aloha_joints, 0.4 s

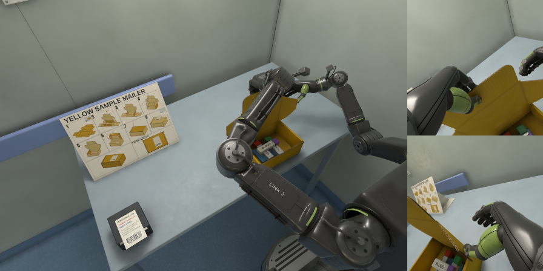R joints 43 17 5 79 68 -84 25, 597 -167 952, -11 88 -45, 99 10 -5, 54, tips 15 14 124, 21 83 125, 4 83 125, -12 84 122, -27 86 110. L joints 103 23 -82 89 66 -71 61, 586 1 1064, 14 -17 -97, -97 18 -18, 0, tips 15 -41 124, 20 -54 125, 2 -50 125, -14 -48 122, -28 -50 110. Torso joints 338. Base. Camera 38 557 1687, 59 -30 -75, -50 -86 -5
[1.790, 0.402, -1.425, 1.548, 1.146, -1.240, 1.067, 0.00, 0.015, -0.041, 0.124, 0.020, -0.054, 0.125, 0.002, -0.050, 0.125, -0.014, -0.048, 0.122, -0.028, -0.050, 0.110, 0.753, 0.294, 0.080, 1.379, 1.190, -1.466, 0.442, 0.57, 0.015, 0.014, 0.124, 0.021, 0.083, 0.125, 0.004, 0.083, 0.125, -0.012, 0.084, 0.122, -0.027, 0.086, 0.110, 0.338, 0.000, 0.000, 0.000]

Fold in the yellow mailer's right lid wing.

[1.785, 0.401, -1.431, 1.546, 1.141, -1.240, 1.071, 0.00, 0.018, -0.080, 0.100, 0.019, -0.030, 0.112, 0.006, -0.036, 0.117, -0.012, -0.041, 0.118, -0.027, -0.048, 0.109, 0.588, 0.247, 0.077, 1.684, 1.090, -1.393, 0.598, 0.70, 0.015, 0.005, 0.124, 0.021, 0.084, 0.125, 0.004, 0.084, 0.125, -0.012, 0.085, 0.122, -0.028, 0.087, 0.109, 0.338, 0.000, 0.000, 0.000]
